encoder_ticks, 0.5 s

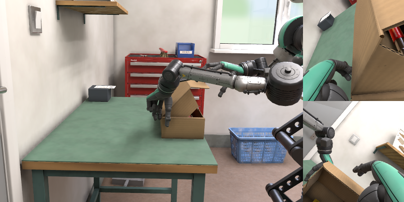R joints 37 28 -65 133 -31 -72 61, 454 39 969, 68 18 -71, 68 20 71, 96, tips 15 -12 123, 24 106 124, 7 106 125, -10 40 66, -21 39 59. L joints 65 30 -49 63 79 -67 -44, 636 152 847, 0 0 -100, -48 87 0, 70, tips 15 -4 124, 24 -89 125, 6 -89 125, -10 -41 66, -22 -39 60. Torso joints 235. Base. Camera 565 1176 1152, 11 -97 -22, -99 -11 2
2465,2367,1306,3560,1699,1228,2740,96,15,-12,123,24,106,124,7,106,125,-10,40,66,-21,39,59,2791,2386,1489,2763,2952,1281,1551,70,15,-4,124,24,-89,125,6,-89,125,-10,-41,66,-22,-39,60,235,0,0,2048

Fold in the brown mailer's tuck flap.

2411,2402,1260,3509,1599,1296,2832,96,15,-12,123,24,106,124,6,106,125,-10,40,65,-21,39,59,2791,2386,1489,2763,2952,1280,1550,70,15,-4,124,24,-89,125,6,-89,125,-10,-41,66,-21,-39,60,235,0,0,2048
